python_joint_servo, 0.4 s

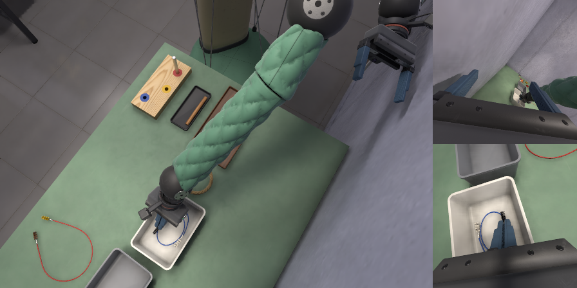R joints 75 -17 121 82 -52 -23 143, 800 -582 42, 31 -47 -83, -84 -55 0, 2. L joints 20 32 -41 122 11 -29 -131, 729 10 376, 76 -64 -8, -57 -73 37, 110. Torso joints 928. Camera 901 -436 997, -27 10 -96, 36 93 -1
right.servo_j([1.302, -0.299, 2.103, 1.428, -0.915, -0.395, 2.503])
right.gripper.move(0.002)
left.servo_j([0.351, 0.566, -0.715, 2.126, 0.193, -0.503, -2.288])
left.gripper.move(0.110)
torso.move(0.928)

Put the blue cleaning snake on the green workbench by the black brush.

right.servo_j([1.391, -0.355, 2.063, 1.565, -0.915, -0.471, 2.457])
right.gripper.move(0.000)
left.servo_j([0.353, 0.566, -0.715, 2.128, 0.194, -0.505, -2.287])
torso.move(0.927)
